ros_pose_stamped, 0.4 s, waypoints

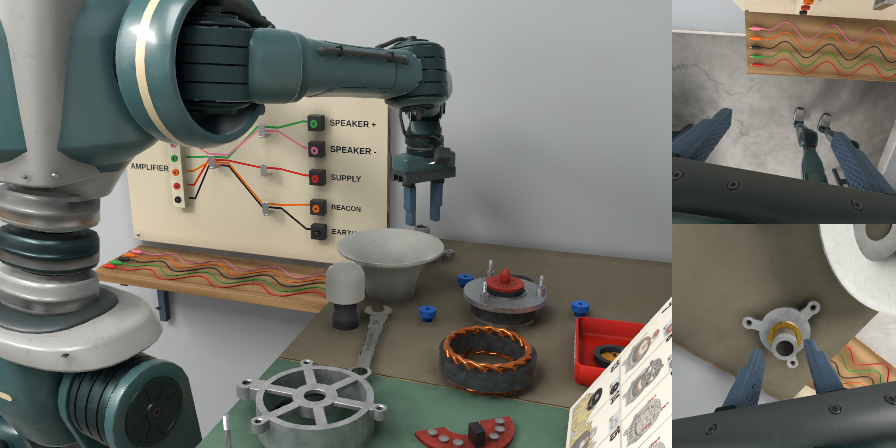R 612 -230 84, 0 0 -100, -86 51 0, 44. L 442 372 251, 0 0 -100, 0 -100 0, 110. Base. Camera -543 -737 481, 81 49 -31, 51 -86 -2
right_pose: {position: {x: 0.6116, y: -0.2298, z: 0.0839}, orientation: {x: -0.494, y: 0.869, z: -0.002, w: 0.000}}
right_gripper: {position: 0.0438}
left_pose: {position: {x: 0.4422, y: 0.3716, z: 0.2510}, orientation: {x: -1.000, y: 0.000, z: 0.000, w: 0.000}}
left_gripper: {position: 0.1100}
base: {forward: 0.0000, left: 0.0000, turn_left: 0.000}

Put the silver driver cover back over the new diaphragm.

right_pose: {position: {x: 0.6099, y: -0.2311, z: 0.0528}, orientation: {x: -0.495, y: 0.869, z: -0.002, w: 0.001}}
left_pose: {position: {x: 0.4424, y: 0.3718, z: 0.2509}, orientation: {x: -1.000, y: 0.000, z: 0.000, w: 0.000}}
